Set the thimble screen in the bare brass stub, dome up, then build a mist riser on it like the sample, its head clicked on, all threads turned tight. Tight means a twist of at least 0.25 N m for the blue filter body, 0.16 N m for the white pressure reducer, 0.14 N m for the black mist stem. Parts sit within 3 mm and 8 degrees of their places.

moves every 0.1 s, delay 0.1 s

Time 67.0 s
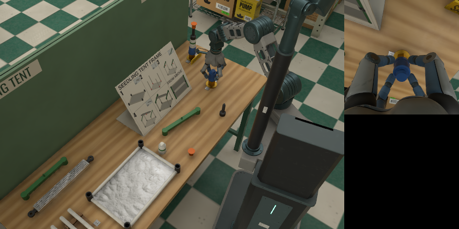C550 R557812582500600500584500554053t500464658i536500658m500536657r464500657e590704534

R501500500500444500500
R501500500500443500500
R500500500500443500500
R500500500500443500500
R500500500500444500500
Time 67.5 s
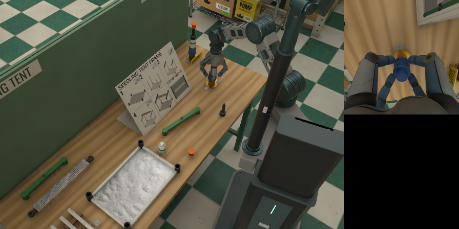C550 R557812582500600500483500599053t500464658i536500658m500536657r464500657e593705535

R500500500500444500500
R500500500500443500500
R500500500500443500500
R500500500500444500500
R500500500500444500500
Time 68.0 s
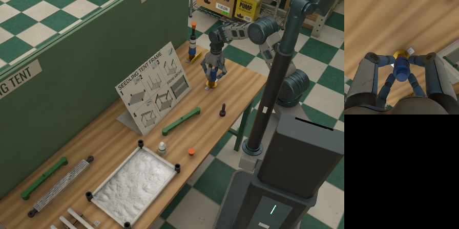C550 R557812582500600501410500543053t500464658i536500658m500536657r464500657e595706536

R500499500500443499500
R501499500500443499500
R500500499500443500500
R500500500500446500500t500505500i495500500m500495500r505500500
R500500500500455500500
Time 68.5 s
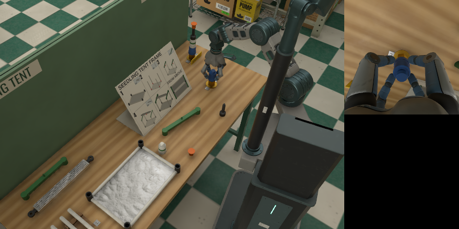C550 R557812582500600500425500434053t500464658i536500658m500536657r464500657e598708537

R500500500500467500500t500505500i495500500m500495500
R501500500500483500500t500505500i495500500m500495500r505500500
Rt500505500i495500500m500495500
Rt500505500i495500500m500495500r504500500
R500500500500500500500t500500499i495500500m500499500r500500501
